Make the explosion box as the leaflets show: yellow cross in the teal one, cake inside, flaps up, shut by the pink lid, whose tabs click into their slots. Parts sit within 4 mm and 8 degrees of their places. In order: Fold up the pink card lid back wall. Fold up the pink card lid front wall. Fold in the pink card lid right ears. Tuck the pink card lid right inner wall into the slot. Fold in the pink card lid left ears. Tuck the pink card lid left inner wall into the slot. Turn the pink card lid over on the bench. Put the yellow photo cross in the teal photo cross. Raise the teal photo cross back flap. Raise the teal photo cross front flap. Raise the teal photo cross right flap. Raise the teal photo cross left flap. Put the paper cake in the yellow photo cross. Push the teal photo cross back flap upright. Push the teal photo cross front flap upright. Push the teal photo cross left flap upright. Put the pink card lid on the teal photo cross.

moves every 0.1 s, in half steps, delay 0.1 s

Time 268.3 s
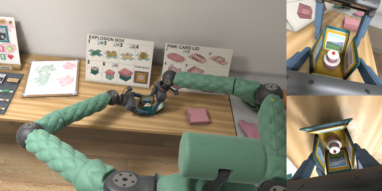C548 R533811512463593495513500401087e662726456 L525815511593535512513500401110e396755412

L516514501504500466500e540612477
L524508503504500474500e545598486
L538504502e545578498
L543500504e541558508
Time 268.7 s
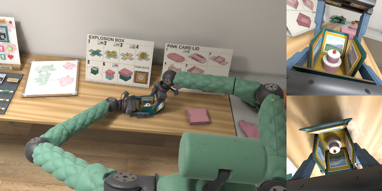C548 R533811512463593495513500401087e662725456 L528817511598516512512500401110e401775406

L543494504e539546511
L536496503e534538510
L518496501e524524509
hold
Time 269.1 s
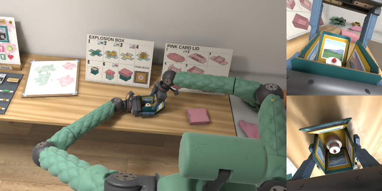C548 R533811512463593495513500401087e662726456 L535818512598514512512500401110e407784406

L501496499
hold
L503496497500500500480
hold
L501496499
